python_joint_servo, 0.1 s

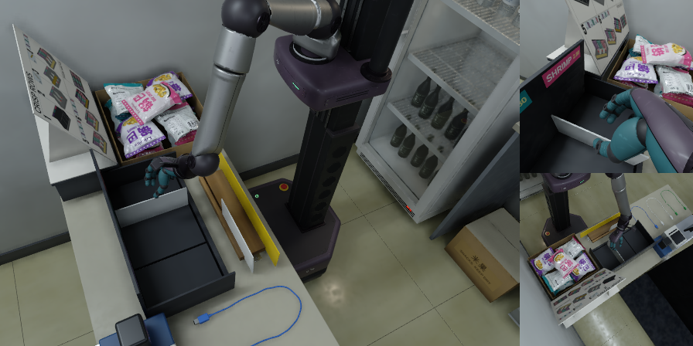R joints -26 68 3 86 106 -49 5, 603 128 974, 46 5 -89, 8 -100 -2, 32, tips 15 23 124, 23 70 125, 6 70 125, -10 41 66, -21 39 59. Torso joints 919. Base. Camera 683 838 1896, -32 -55 -77, -90 42 8
arm.servo_j([-0.453, 1.183, 0.058, 1.495, 1.843, -0.848, 0.090])
arm.gripper.move(0.032)
arm.move_thumb(0.015, 0.023, 0.124)
arm.move_index(0.023, 0.070, 0.125)
arm.move_middle(0.006, 0.070, 0.125)
arm.move_ring(-0.010, 0.041, 0.066)
arm.move_little(-0.021, 0.039, 0.059)
torso.move(0.919)
base.move(0.000, 0.000, 0.000)

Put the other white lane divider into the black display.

arm.servo_j([-0.518, 1.125, 0.013, 1.643, 1.660, -0.740, 0.200])
arm.gripper.move(0.033)
arm.move_index(0.023, 0.071, 0.125)
arm.move_middle(0.006, 0.071, 0.125)
arm.move_ring(-0.010, 0.041, 0.065)
